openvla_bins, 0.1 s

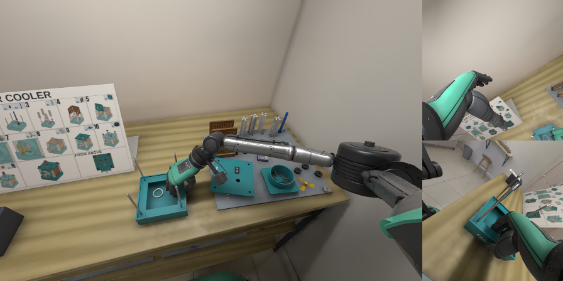R -98 172 560, -8 72 69, -94 18 -29, 17, tips 16 30 124, 20 65 126, 4 59 125, -12 61 123, -28 61 109. L -197 -321 297, -2 71 71, 23 69 -69, 96, tips 15 12 123, 21 -106 124, 4 -106 125, -13 -107 122, -28 -104 102. Base. Head -14 41. Camera 549, 1 -71 -70

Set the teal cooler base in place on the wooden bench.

128 128 128 128 128 128 50 128 127 128 128 128 128 128 129 128 128 129 128 128 129 128 128 128 128 128 128 128 255 128 128 128 128 128 128 128 128 128 128 128 128 128 128 128 128 128 128 128 128
